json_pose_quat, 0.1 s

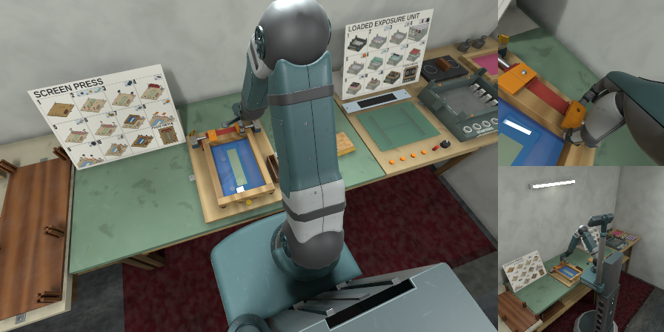R 567 -24 61, -1 1 -100, 100 -9 -1, 32, tips 15 14 124, 15 77 125, 6 44 66. Base. Camera 2 149 766, 47 -18 -87, -35 -94 0
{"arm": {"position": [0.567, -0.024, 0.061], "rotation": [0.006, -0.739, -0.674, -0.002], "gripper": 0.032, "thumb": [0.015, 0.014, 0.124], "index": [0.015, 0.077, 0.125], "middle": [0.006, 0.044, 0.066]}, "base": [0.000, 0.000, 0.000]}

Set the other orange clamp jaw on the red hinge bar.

{"arm": {"position": [0.569, -0.024, 0.053], "rotation": [0.005, -0.739, -0.673, -0.001], "gripper": 0.017, "thumb": [0.014, 0.020, 0.124], "index": [0.015, 0.071, 0.125]}}
